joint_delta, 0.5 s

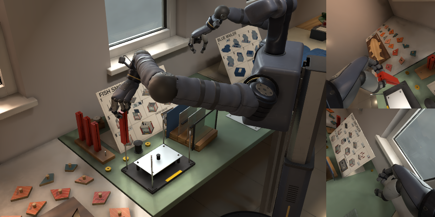R joints 80 93 -63 123 86 -69 23, 439 -381 333, 1 0 -100, 98 17 0, 22, tips 15 28 125, 24 65 125, 6 66 126, -10 40 66, -22 39 60. L joints 112 36 -110 98 77 -102 123, 565 242 301, -1 -1 -100, -40 -92 1, 19, tips 14 -29 124, 24 -63 125, 6 -64 125, -10 -43 56, -22 -42 51. Torso joints 760. Base. Camera -15 1307 1062, 31 -79 -53, -94 -35 -1

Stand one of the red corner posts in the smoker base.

R501499501499501499500500t500500500i500501500m500500500r500500500l500500499 L433495465496465556549485t501485496i499507498m499508497r500501500l500500500 B500500500
